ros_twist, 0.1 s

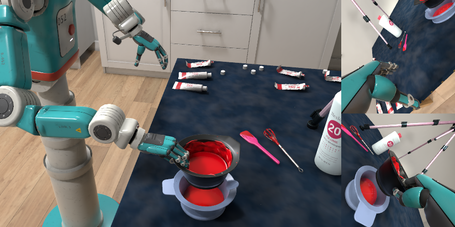R 425 -285 114, 45 -7 -89, 89 10 44, 0, tips 13 38 77, 14 44 85, 3 49 83, -8 55 80, -18 61 71. L 300 19 179, 0 0 -100, -100 0 0, 63, tips 10 8 81, 14 -69 82, 3 -70 83, -8 -70 80, -19 -69 68. Camera 511 -790 601, -15 81 -57, 98 19 0

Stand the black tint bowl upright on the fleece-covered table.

right_twist: {linear: {x: -0.003, y: 0.188, z: -0.001}, angular: {x: 0.02, y: 0.03, z: 0.49}}
right_gripper: {position: 0.000}
right_thumb: {thumb_x: 0.000, thumb_y: 0.000, thumb_z: 0.000}
right_index: {index_x: 0.000, index_y: 0.000, index_z: 0.000}
right_middle: {middle_x: 0.000, middle_y: 0.000, middle_z: 0.000}
right_ring: {ring_x: 0.000, ring_y: 0.000, ring_z: 0.000}
right_little: {little_x: 0.000, little_y: 0.000, little_z: 0.000}
left_twist: {linear: {x: 0.000, y: 0.000, z: 0.000}, angular: {x: 0.00, y: 0.00, z: 0.00}}
left_gripper: {position: 0.063}
left_thumb: {thumb_x: 0.000, thumb_y: 0.000, thumb_z: 0.000}
left_index: {index_x: 0.000, index_y: 0.000, index_z: 0.000}
left_middle: {middle_x: 0.000, middle_y: 0.000, middle_z: 0.000}
left_ring: {ring_x: 0.000, ring_y: 0.000, ring_z: 0.000}
left_little: {little_x: 0.000, little_y: 0.000, little_z: 0.000}
